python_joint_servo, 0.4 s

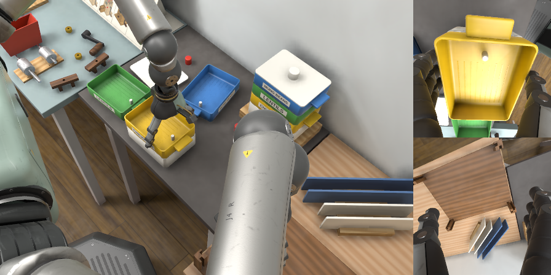R joints 142 50 -132 121 -75 27 63, 448 -292 302, 0 0 -100, 0 100 0, 126, tips 0 -75 145, 23 74 147, 0 74 147, -23 74 147. L joints 112 21 -132 117 -52 6 -163, 440 124 100, -2 1 -100, -95 -31 1, 124, tips 0 75 145, 23 -66 147, 0 -66 147, -23 -66 147. Torso joints 811. Base. Camera 217 -479 1028, 27 47 -84, 88 -47 2
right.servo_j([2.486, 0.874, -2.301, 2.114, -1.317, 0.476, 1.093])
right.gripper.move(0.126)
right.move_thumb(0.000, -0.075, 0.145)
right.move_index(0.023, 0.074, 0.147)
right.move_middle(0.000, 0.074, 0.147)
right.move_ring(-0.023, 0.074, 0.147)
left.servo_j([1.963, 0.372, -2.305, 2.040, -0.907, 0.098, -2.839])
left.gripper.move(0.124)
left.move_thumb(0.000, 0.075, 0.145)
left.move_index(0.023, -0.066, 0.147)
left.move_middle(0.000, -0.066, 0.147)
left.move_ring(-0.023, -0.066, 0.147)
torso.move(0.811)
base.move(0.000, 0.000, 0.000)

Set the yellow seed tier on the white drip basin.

left.servo_j([1.960, 0.370, -2.306, 2.040, -0.906, 0.094, -2.837])
left.gripper.move(0.126)
left.move_thumb(0.000, 0.076, 0.145)
left.move_index(0.023, -0.067, 0.147)
left.move_middle(0.000, -0.067, 0.147)
left.move_ring(-0.023, -0.067, 0.146)
